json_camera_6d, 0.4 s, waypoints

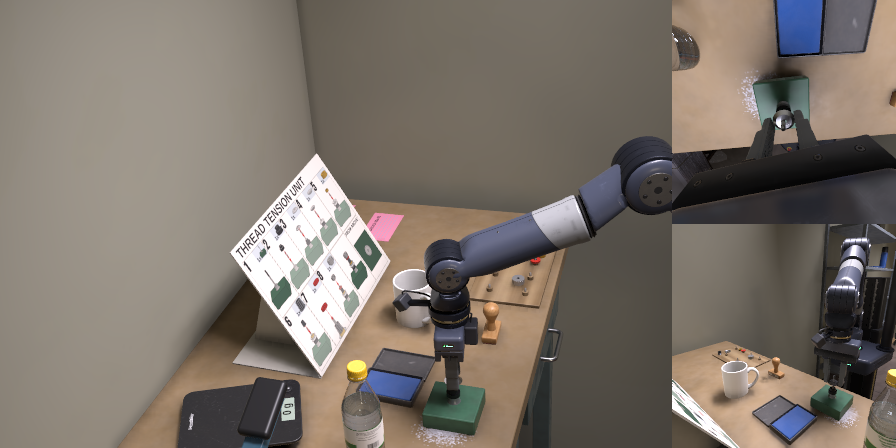R 202 261 1563, 11 87 49, 16 -50 85, 30. Camera 1103, -10 -87 -49
{"arm": {"position": [0.202, 0.261, 1.563], "rotation": [-0.980, 0.013, 0.198, 0.165, -0.501, 0.849], "gripper": 0.030}}

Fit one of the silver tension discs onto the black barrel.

{"arm": {"position": [0.203, 0.269, 1.569], "rotation": [-0.980, 0.007, 0.197, 0.168, -0.495, 0.853], "gripper": 0.020}}
